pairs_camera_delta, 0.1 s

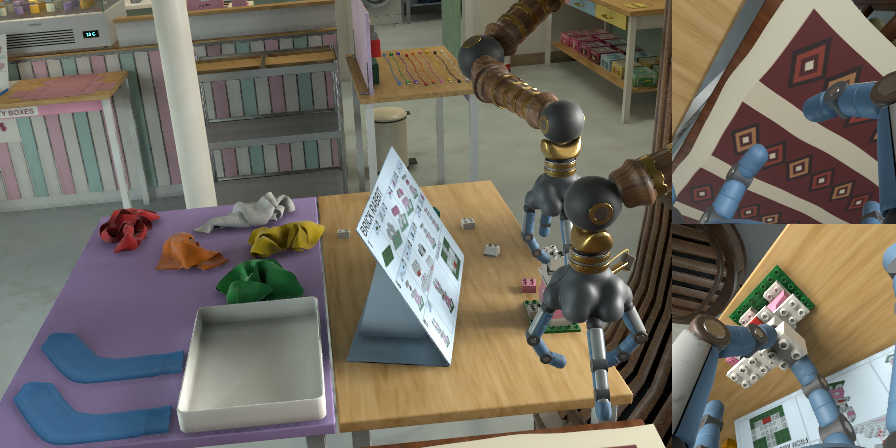R 451 63 1588, 8 91 41, -100 7 5, 25, tips 0 -22 178, 116 0 177, 0 22 178, -116 0 176. L 400 226 1259, 8 91 41, 99 -4 -12, 53, tips 0 36 166, 146 0 158, 0 -36 166, -146 0 158. Base. Camera 909, -8 -91 -41

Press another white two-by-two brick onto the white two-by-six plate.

R: position x=+0 y=+0 z=+1 rotation rx=+0.0 ry=-0.1 rz=+0.0 grip=-15 thumb thumb_x=+0 thumb_y=+22 thumb_z=-13 index index_x=+0 index_y=+0 index_z=+0 middle middle_x=+1 middle_y=-33 middle_z=-21 ring ring_x=+0 ring_y=+0 ring_z=+0 | L: position x=+0 y=+0 z=+0 thumb thumb_x=+0 thumb_y=+0 thumb_z=+0 index index_x=+0 index_y=+0 index_z=+0 middle middle_x=+0 middle_y=+0 middle_z=-1 ring ring_x=+0 ring_y=+0 ring_z=+1 | base forward=+0 left=+0 turn_left=+0.0
